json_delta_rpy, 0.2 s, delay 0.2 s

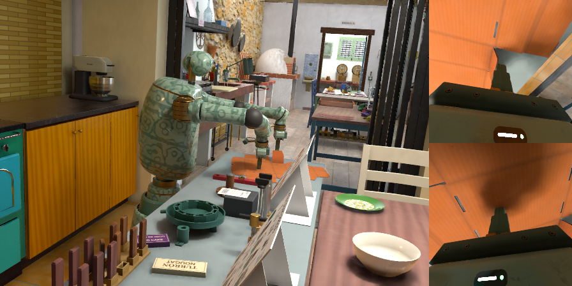R 493 14 795, 1 20 -98, 4 98 20, 0. L 609 194 849, 0 3 -100, 3 100 3, 0. Base. Camera 229 -2148 1372, 1 98 -21, 100 1 7

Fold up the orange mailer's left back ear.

{"left": {"position": {"x": -0.3, "y": -21.4, "z": -17.4}}}
